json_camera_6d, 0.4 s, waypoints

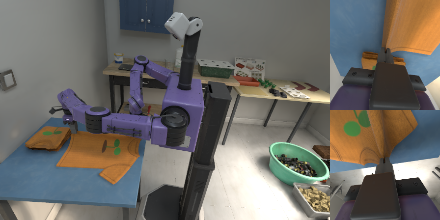R -171 142 1019, -10 86 50, -1 -50 87, 4. L -513 118 998, -9 87 49, 2 49 -87, 4. Base. Camera 1507, 9 -87 -49
{"right": {"position": [-0.171, 0.142, 1.019], "rotation": [-0.995, -0.078, -0.061, -0.014, -0.500, 0.866], "gripper": 0.004}, "left": {"position": [-0.513, 0.118, 0.998], "rotation": [0.996, 0.069, 0.056, 0.015, 0.489, -0.872], "gripper": 0.004}, "base": [0.000, 0.000, 0.000]}

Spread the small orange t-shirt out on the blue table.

{"right": {"position": [-0.168, 0.110, 1.002], "rotation": [-0.995, -0.063, -0.077, -0.034, -0.513, 0.858], "gripper": 0.000}, "left": {"position": [-0.511, 0.089, 0.975], "rotation": [0.996, 0.058, 0.071, 0.032, 0.510, -0.860], "gripper": 0.000}, "base": [0.000, 0.000, 0.000]}
